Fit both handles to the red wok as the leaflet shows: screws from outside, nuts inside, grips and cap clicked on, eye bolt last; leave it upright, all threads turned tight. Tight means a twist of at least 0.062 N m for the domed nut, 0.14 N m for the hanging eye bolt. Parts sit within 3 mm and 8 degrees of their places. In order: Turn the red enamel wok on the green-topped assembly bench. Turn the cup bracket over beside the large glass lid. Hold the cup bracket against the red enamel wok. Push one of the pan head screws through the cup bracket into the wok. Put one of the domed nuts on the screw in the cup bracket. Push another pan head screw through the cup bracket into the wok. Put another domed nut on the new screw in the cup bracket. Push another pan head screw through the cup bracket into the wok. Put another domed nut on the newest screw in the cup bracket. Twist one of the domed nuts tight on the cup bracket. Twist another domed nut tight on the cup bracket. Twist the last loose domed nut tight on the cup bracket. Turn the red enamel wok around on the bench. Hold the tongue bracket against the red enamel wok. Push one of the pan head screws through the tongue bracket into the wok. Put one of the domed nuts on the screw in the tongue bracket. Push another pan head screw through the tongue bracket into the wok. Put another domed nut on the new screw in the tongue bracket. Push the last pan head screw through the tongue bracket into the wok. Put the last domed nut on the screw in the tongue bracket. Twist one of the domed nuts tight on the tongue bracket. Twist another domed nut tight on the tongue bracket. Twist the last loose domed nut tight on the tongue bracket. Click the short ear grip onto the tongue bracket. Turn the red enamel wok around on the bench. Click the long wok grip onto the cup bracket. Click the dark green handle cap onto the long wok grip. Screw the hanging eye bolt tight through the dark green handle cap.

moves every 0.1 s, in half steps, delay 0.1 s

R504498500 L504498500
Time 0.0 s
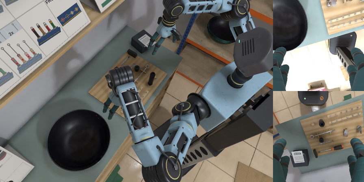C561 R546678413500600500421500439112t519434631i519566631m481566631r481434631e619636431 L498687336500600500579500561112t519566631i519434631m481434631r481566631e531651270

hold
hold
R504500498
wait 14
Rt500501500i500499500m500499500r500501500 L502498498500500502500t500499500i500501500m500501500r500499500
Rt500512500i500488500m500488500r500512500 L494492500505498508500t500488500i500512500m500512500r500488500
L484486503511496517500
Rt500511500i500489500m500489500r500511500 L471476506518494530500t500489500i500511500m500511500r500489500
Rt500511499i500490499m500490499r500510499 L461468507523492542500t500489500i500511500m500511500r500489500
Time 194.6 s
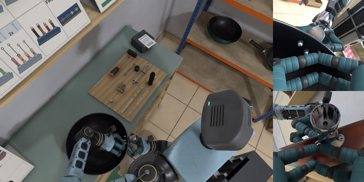C561 R506755309405468496486532594000t519493609i519509609m481502609r481492619e628740304 L505753308582557491531444424000t519505608i519494609m481494609r481506609e461690243

Lt500506501i500495500m500495500r500505500
Lt500508501i500493500m500492500r500508500
Lt500507501
hold
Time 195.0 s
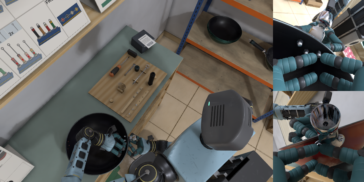C561 R506755309405468496486532594000t519494609i519509609m481502609r481492619e628740304 L505754308582557491531443424004t519510609i519490609m481491609r481510609e461690243

hold
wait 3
L502498500488494501500
L502492496450480500500
L503486492410466499500e491504531
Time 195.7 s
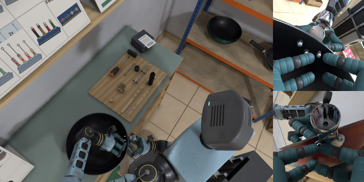C561 R506755309405468496486532594000t519494609i519509609m481502609r481492619e628740304 L505754308582557491532442425011t519514609i519486609m481486609r481514609e461690244

L505480492380454496500e488504545
L508478495366448493500
L510478497360446491500
L510478501360442489500
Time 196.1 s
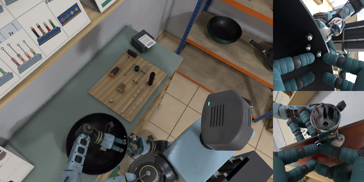C561 R506755309405468496486532594000t519494609i519509609m481502609r481492619e628741304 L506751306586547480541413475011t519514609i519486609m481486609r481514609e459691249

L510480505360440489500
L511480509362436491500
L511484513362434493500
L509486517364434495500
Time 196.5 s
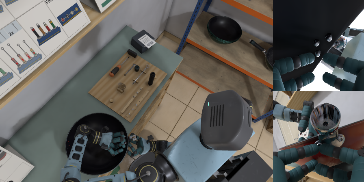C561 R506755309405468496486532594000t519494609i519509609m481502609r481492619e628741304 L507747307595525482530423555011t519514609i519486609m481486609r481514609e459692252

L507490519364436499500e505482466
L504494522363438501500e505478464
L502498522363440501500e505474466
L500502522364440497500
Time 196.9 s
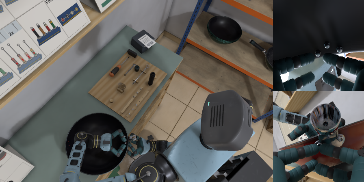C561 R506755309405468496486532594000t519494609i519509609m481502609r481492619e628740304 L508745310599517500504475597011t519514609i519486609m481486609r481514609e460690248

L496504520366436491500
L495508518369432485500
L493512515371430485500
L493516511371432485500
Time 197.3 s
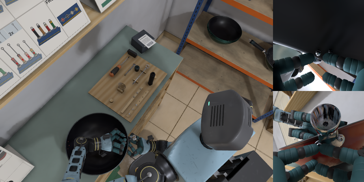C561 R506755309405468496486532594000t519494609i519509609m481502609r481492619e627740304 L507746314595523522469555577011t519514609i519486609m481486609r481514609e461687242

L493518507369436487500
L494518504366440489500
L494518502366444489500
L494518498367446487500
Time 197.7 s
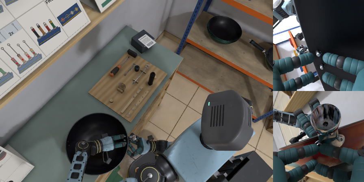C561 R506755309405468496486532594000t519494609i519509609m481502609r481492619e627740304 L506749316587537533458591507011t519514609i519486609m481486609r481514609e463685235

L495518494365450483500
L497518488363452479500e483496539
L499516484363450477500e483494541
L502514480363446481500e485492537
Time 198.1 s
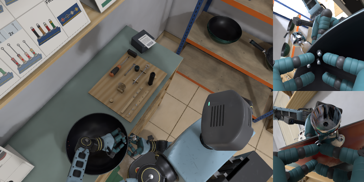C561 R506755309405468496486532594000t519494609i519509609m481502609r481492619e627740304 L505753315583551523475571434011t519514609i519486609m481486609r481514609e462684237

L504508478364442491500e487488531
L504504478376448498500
L503500486414464501500
L503500492
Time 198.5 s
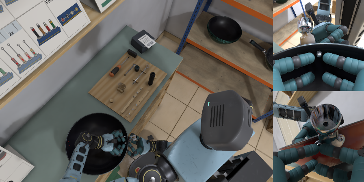C561 R506755309405468496486532594000t519494609i519509609m481502609r481492619e628741304 L505755312583555510502515401011t519514609i519486609m481486609r481514609e460682243

L502500496482492501500
hold
hold
hold
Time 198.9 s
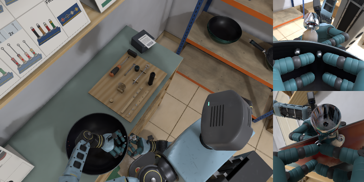C561 R506755309405468496486532594000t519494609i519509609m481502609r481492619e628741304 L505755310582557503514486402011t519514609i519486609m481486609r481514609e460682244

L502498500502502500500t500497500i500502500m500503500r500498500
L502500498t500495500i500505500m500505500r500495500
Lt500495500m500505500
L502500498t500495500i500505500m500505500r500495500
Lt500495500i500505500m500505500r500495500
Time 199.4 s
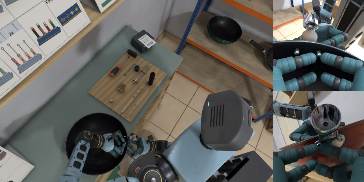C561 R506755309405468496486532594000t519494609i519509609m481502608r481492619e628741304 L505755310582557503513486402004t519510609i519490609m481490609r481511609e460682244

L502498500506504500500t500496500i500505500m500505500r500495500
L501498508542518499500t500499500i500501500m500501500r500500499
L503498514582536499500t500498497i500504496m500503496r500497497
L505496518614550503500m500503496
